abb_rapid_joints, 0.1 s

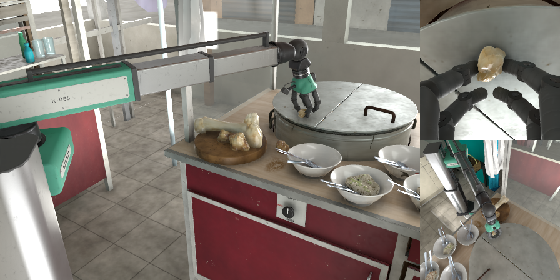R joints 72 217 222 0 -74 -90, 359 -935 140, 9 -25 -96, 95 31 0, 22, tips 18 -17 147, 18 21 147, -18 11 145, -18 -11 145. Torso joints 947. Camera -937 -371 707, 89 -13 -44, -17 -99 -4
MoveAbsJ [71.7,217.2,221.9,0.1,-74.5,-89.7], vmax, fine, tool0;
g_MoveTo 21.8;
Set_thumb [18.0,-17.2,146.8];
Set_index [18.4,20.6,146.6];
Set_middle [-18.4,10.9,145.3];
Set_ring [-18.4,-11.1,145.0];
Set_torso [946.6];

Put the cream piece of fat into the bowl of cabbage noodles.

MoveAbsJ [71.7,216.9,221.5,0.0,-74.1,-89.7], vmax, fine, tool0;
g_MoveTo 5.2;
Set_thumb [18.0,-12.1,145.3];
Set_index [18.4,12.6,145.1];
Set_middle [-18.4,7.9,144.3];
Set_ring [-18.4,-8.8,144.4];
